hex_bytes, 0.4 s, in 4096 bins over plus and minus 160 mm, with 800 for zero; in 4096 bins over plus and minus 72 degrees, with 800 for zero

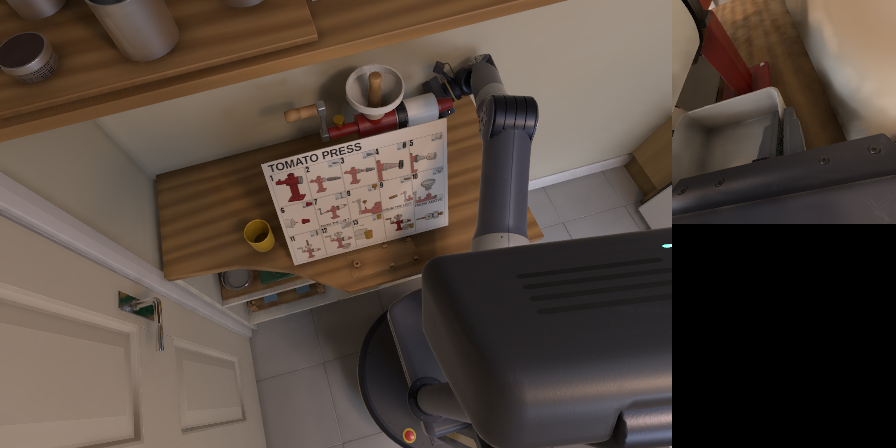R 145 920 741, -84 49 -22, -25 2 97, 4. Base. Camera 974, -6 91 40, 100 7 0

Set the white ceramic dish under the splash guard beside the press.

7D2804870800800800FF1800800800
